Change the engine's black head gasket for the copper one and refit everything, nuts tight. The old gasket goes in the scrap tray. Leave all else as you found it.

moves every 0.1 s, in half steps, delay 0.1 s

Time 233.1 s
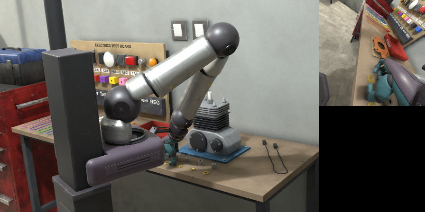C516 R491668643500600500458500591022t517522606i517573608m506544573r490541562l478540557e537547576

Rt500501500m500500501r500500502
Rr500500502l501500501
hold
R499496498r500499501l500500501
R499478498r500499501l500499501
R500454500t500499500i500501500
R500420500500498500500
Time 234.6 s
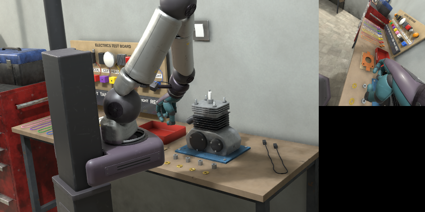C516 R491626643497600498451500587021t517522606i517573608m506544574r490540566l478539559e504515557

R583374546491476515500e525508522
R617412566490470515500
R640450577488468516500
R651480584488468516500
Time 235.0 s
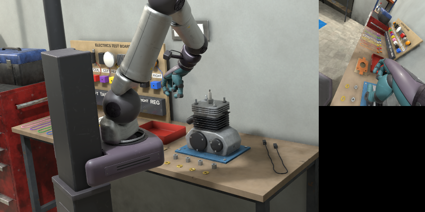C516 R501604649491599494441500581021t517522606i517573608m506544574r490540566l478539559e501514557

R651500584487470514500
R636518578487472512500
R614534563487476507500
R575548540
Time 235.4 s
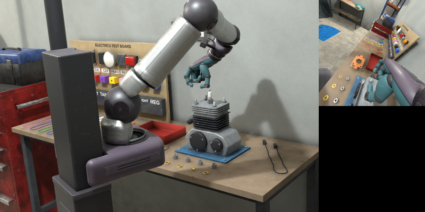C516 R525602662484598485428499570021t517522606i517573608m506544574r490540566l478539559e524529574

R539558521
R514562505
R502562499
R499556498
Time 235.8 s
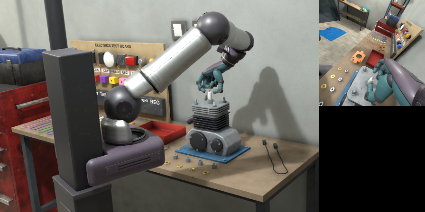C516 R535611667483596480424500565021t517522606i517573608m506544574r490540566l478539559e532540584

R499544498t501505500i501495500
R498526499
R498512499i500495500
Rt500502500i500495500
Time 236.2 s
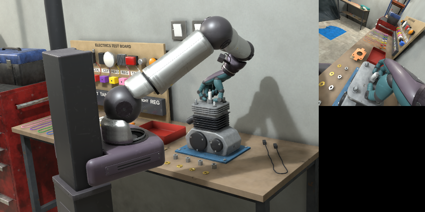C516 R535619667483597480424500565016t517525607i517569608m506544574r490540566l478539559e534543585

Ri501495500
Rt500502500i501495500
Rt500503500i500495500
Rt500504500i500495500
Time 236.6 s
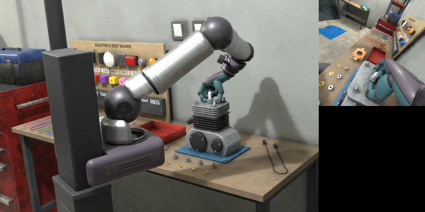C516 R535619667484597480424500565011t517527607i518563608m506544574r490540566l478539559e534543585

Rt500499500i500499500
Rt501511495i502489494m500500498r500500499l501500499
Rt502521488i504480486m500500497r500500497l501500497
Rt504528484i506475481m500500497
Rt503523487i505478485m500500497r500500497l501500497
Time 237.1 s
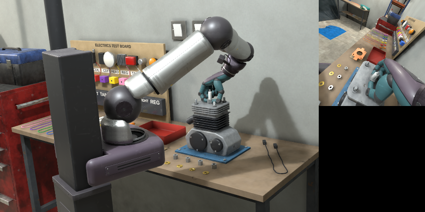C516 R535619667484597480424500565008t518530606i519561608m506544572r490540564l479539557e534543585

Rt502521489i504479487m500500497r500500497l501501498
Rt501516492i503482490m500500497l500500498
Rt502519489i504480487m500500497r500500497l500500498
Rt503522487i505478485m500500497l500500498
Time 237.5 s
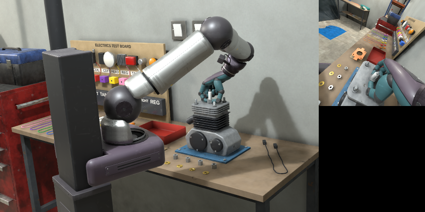C516 R535619667484597480424500565007t518530607i518561609m506544568r490540561l479539555e534543585

Rt503525485i505476482m500500497r500501497l500501498
Rt503528482i506473479m500500497l500501498
R499494498t504528481
R499486498m500501498r499501499l500501499
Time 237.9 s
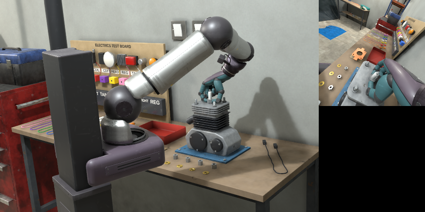C516 R535619667484597480424500565007t517530607i518562609m506544564r490541557l479540552e534543585

R498474499
R498460499
R498458499i507472477r500501499l500501499
hold
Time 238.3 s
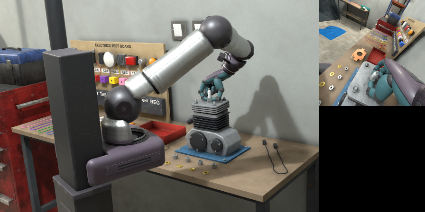C516 R535617667483597480424500565007t517531608i518562610m506545563r490542557l478541551e533542585

R499482498
R499482498
hold
hold
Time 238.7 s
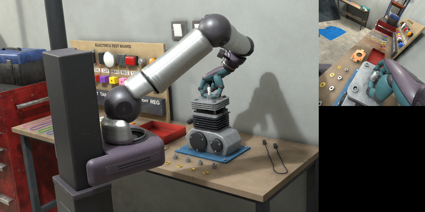C516 R535614667483597480424500565007t518531608i518562610m506545563r490542556l478542551e532541584

R499470498
R499452498
R500430494
R506422482
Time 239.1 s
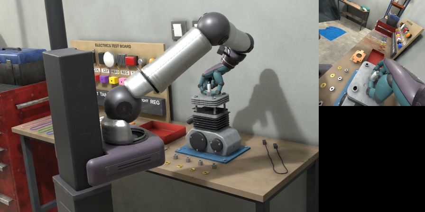C516 R535610667484597480424500565007t518531608i518562610m506545563r490542556l478542551e532540584

R520436449501500502500
R535458412499500502500
R547478382
R552488368e494490417
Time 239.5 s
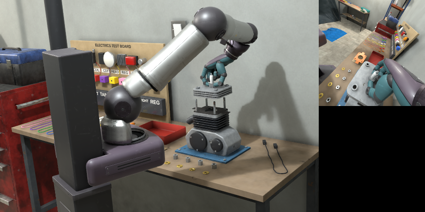C516 R538602659483596480424500565007t519531608i518562609m506545563r490542556l478542551e529535580

R553492364499500502500
R553492364
R553494364497500503500
R551496366
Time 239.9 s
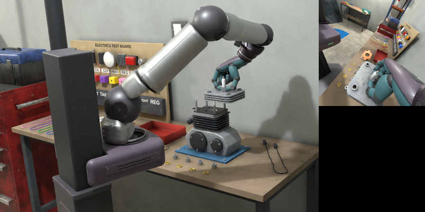C516 R546601638482596480424499565007t519531608i518562609m506545563r490542556l478542551e528534566

R550508369497498503500
R548526378
R541558396
R531590421498500501500
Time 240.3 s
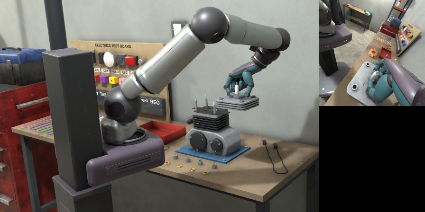C516 R554604617481596478424499564007t519531608i518562609m506545563r490542556l478542551e526534555

R516616452
R506628476
R500634492
R498634499t501527481i507472476r500501500
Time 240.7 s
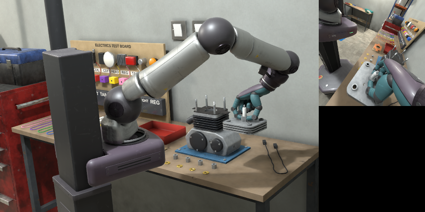C516 R558623609480595478424499565007t519531608i518562609m506545563r490542556l478542551e530541551

R498634501
R496630501e543578505
R498614499
R496592501
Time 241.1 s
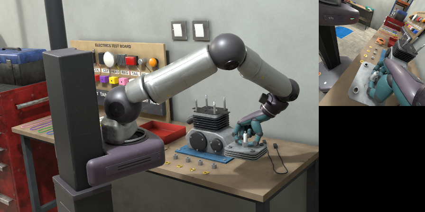C516 R558646609480595477424499564007t516532608i518562610m506545563r490543556l478542550e537552551

R498568501
R498552501
R498534501
R498526499t504521487i505476483
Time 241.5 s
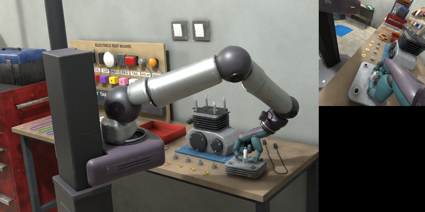C516 R558658609480595477424499564007t516532608i518562610m506545563r490543556l478542550e541561552

Rt501508496i501491495
Rt500499500i500501500
Rt500497500i500504500
Rt500495501i500506500
